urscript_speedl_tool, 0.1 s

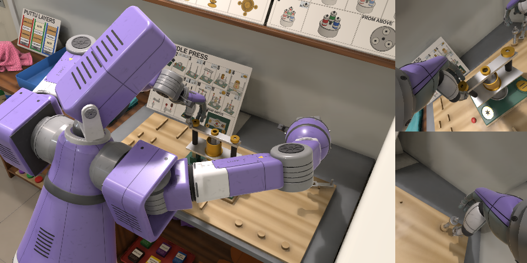R 369 953 994, 0 100 0, 53 0 85, 52, tips 15 14 124, 24 80 125, 6 80 125, -10 40 66. L -2 866 1060, 1 100 -1, -64 0 -77, 30, tips 15 -24 124, 24 -69 125, 6 -69 125, -10 -40 64. Base. Camera 1100, 0 65 76, 100 -1 0

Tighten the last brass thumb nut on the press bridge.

speedl(in_tool([0.000, 0.000, 0.000, 0.00, 0.00, 0.00]), a=5) # right
rq_move(117) # right
set_thumb([0.000, 0.000, 0.000]) # right
set_index([0.000, 0.000, 0.000]) # right
set_middle([0.000, 0.000, 0.000]) # right
set_ring([0.000, 0.000, 0.000]) # right
speedl(in_tool([-0.010, -0.005, 0.001, -0.07, 0.00, -2.08]), a=5) # left
rq_move(174) # left
set_thumb([0.000, 0.000, 0.000]) # left
set_index([0.000, 0.000, 0.000]) # left
set_middle([0.000, 0.000, 0.000]) # left
set_ring([0.000, 0.000, 0.000]) # left
set_base([0.000, 0.000, 0.00])
